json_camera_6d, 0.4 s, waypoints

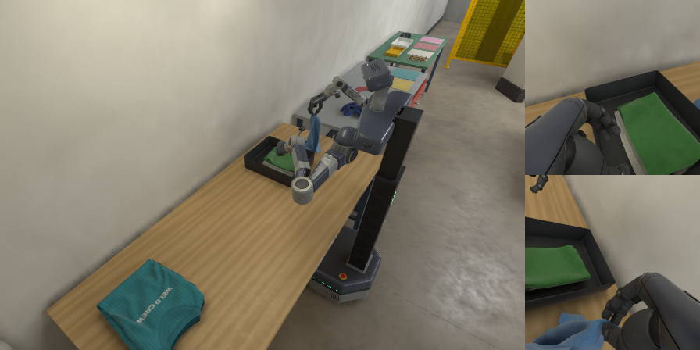R 334 -393 1876, -8 77 64, -99 0 -13, 2, tips 15 41 122, 23 57 125, 6 57 124, -10 43 56, -22 42 51. L 140 -127 1657, 29 40 87, 83 36 -44, 36, tips 15 -21 124, 24 -72 125, 6 -72 125, -10 -40 66, -22 -39 60. Base. Camera 1987, 0 -77 -64
{"right": {"position": [0.334, -0.393, 1.876], "rotation": [0.105, 0.641, -0.760, -0.991, 0.005, -0.133], "gripper": 0.002, "thumb": [0.015, 0.041, 0.122], "index": [0.023, 0.057, 0.125], "middle": [0.006, 0.057, 0.124], "ring": [-0.010, 0.043, 0.056], "little": [-0.022, 0.042, 0.051]}, "left": {"position": [0.140, -0.127, 1.657], "rotation": [0.485, -0.845, 0.225, 0.825, 0.356, -0.439], "gripper": 0.036, "thumb": [0.015, -0.021, 0.124], "index": [0.024, -0.072, 0.125], "middle": [0.006, -0.072, 0.125], "ring": [-0.010, -0.040, 0.066], "little": [-0.022, -0.039, 0.060]}, "base": [0.000, 0.000, 0.000]}

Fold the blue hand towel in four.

{"right": {"position": [0.334, -0.393, 1.877], "rotation": [0.106, 0.640, -0.761, -0.991, 0.006, -0.134], "gripper": 0.000, "thumb": [0.017, 0.054, 0.117], "index": [0.022, 0.048, 0.122], "middle": [0.005, 0.051, 0.121], "ring": [-0.010, 0.043, 0.056], "little": [-0.021, 0.042, 0.051]}, "left": {"position": [0.141, -0.127, 1.656], "rotation": [0.485, -0.845, 0.225, 0.825, 0.357, -0.438], "gripper": 0.036, "thumb": [0.015, -0.022, 0.124], "index": [0.024, -0.072, 0.125], "middle": [0.006, -0.072, 0.125], "ring": [-0.010, -0.041, 0.066], "little": [-0.021, -0.039, 0.060]}, "base": [0.000, 0.000, 0.000]}
